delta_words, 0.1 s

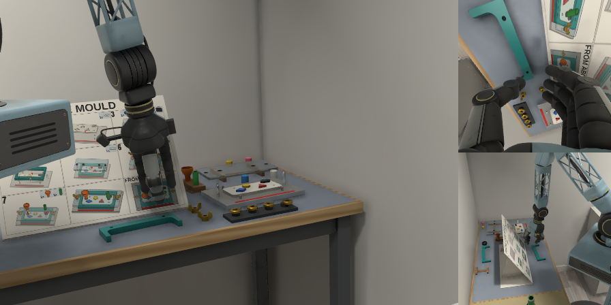R -175 317 1148, 10 97 20, -14 -18 97, 35, tips 0 -30 176, 30 28 178, 0 28 178, -30 28 178. Camera 1198, -1 21 98, 100 5 0

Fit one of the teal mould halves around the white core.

R left 7 down 4 near 7 tipnear 3 ccw 5 tipleft 1 open 1t500500500i500500500m500500500r500501500
